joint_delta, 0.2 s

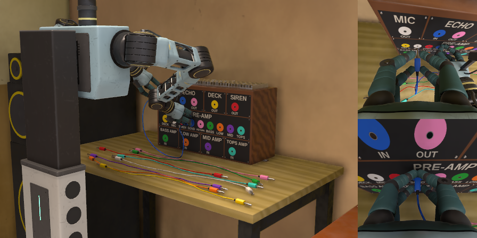R joints 82 6 -120 87 17 -72 -154, 583 19 154, 87 1 -49, 1 -100 0, 0, tips 18 -6 132, 19 6 131, -19 14 131, -19 -14 131. L joints 113 50 -124 129 45 -58 -172, 510 142 262, 67 -11 -73, -2 -99 13, 6, tips 19 11 131, 19 -11 131, -19 -12 131, -19 12 131. Torso joints 782. Base. Camera -914 -1268 511, 73 66 -18, 67 -75 0

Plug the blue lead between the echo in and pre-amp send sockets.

R498497499485496509499500t500518489i500474483m500475485r500526485 L498498500494502504498501t500500500i500500500m500523488r500478489 B500500500
